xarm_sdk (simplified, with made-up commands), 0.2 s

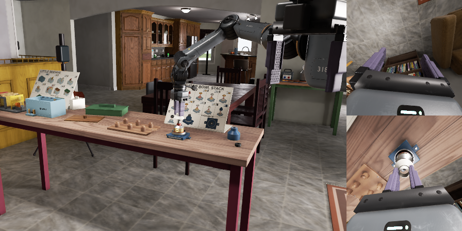R 153 -765 133, 0 0 -100, 0 100 0, 28. L 623 150 435, 0 0 -100, 0 100 0, 94. Base. Camera 1077 401 487, -59 -77 -24, -80 60 2
right.set_servo_cartesian([152.9, -765.1, 133.3, 179.9, -0.2, 180.0])
right.set_gripper_position(254)
left.set_servo_cartesian([623.4, 149.9, 435.4, -180.0, 0.0, -180.0])
left.set_gripper_position(850)
base.move(0.0, 0.0, 0.0)

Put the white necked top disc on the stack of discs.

right.set_servo_cartesian([152.3, -764.4, 104.5, 179.9, -0.2, 180.0])
right.set_gripper_position(230)
left.set_servo_cartesian([623.4, 150.1, 435.5, -180.0, 0.0, -180.0])
base.move(0.1, -0.1, 0.0)
